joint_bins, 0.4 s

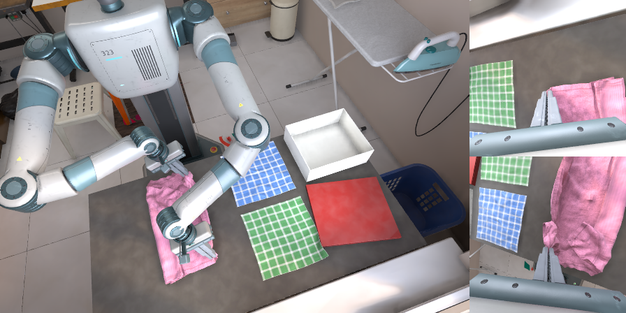R joints 76 18 -101 127 -114 72 -74, 380 48 125, -3 26 -97, 10 -96 -26, 3. L joints 75 12 -98 76 61 -86 74, 692 73 63, 20 26 -95, 10 -97 -24, 2. Torso joints 719. Base. Camera 948 153 1048, -53 9 -85, 28 96 -7

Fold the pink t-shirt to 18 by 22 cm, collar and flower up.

125 164 130 139 128 109 104 4 130 108 120 107 131 120 126 0 128 128 128 128
